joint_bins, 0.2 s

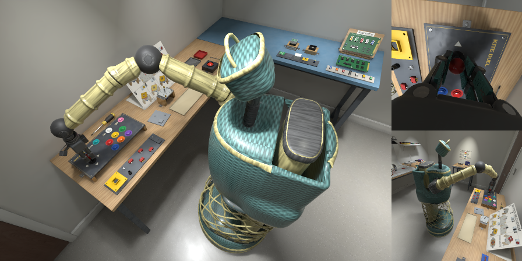R joints 122 -11 45 68 145 64 164, 798 247 106, -1 1 -100, 93 -38 -1, 30. Torso joints 522. Base. Camera 28 513 980, 27 -55 -79, -93 -37 -5

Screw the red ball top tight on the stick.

128 128 128 128 128 128 128 105 128 128 128 128
